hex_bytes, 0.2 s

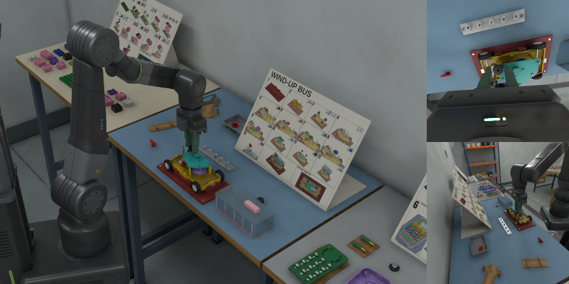R -65 1085 1555, 0 100 0, 55 0 -84, 29. Base. Camera 1980, 0 57 82, 100 0 0

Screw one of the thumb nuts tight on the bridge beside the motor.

8087FB817800800800FFF800800800
